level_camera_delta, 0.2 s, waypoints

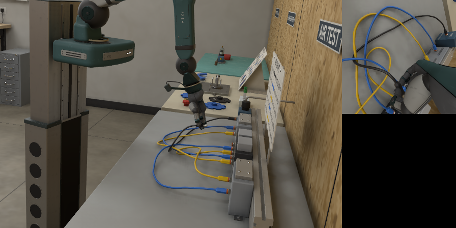R 151 459 1406, 21 71 -67, 40 56 73, 0, tips 19 36 105, 19 58 107, 5 41 64. Base. Camera 582, 2 28 96, 100 -9 0

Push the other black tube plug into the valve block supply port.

R520518526498483508500t502519487i504481488m500500500 B500500500
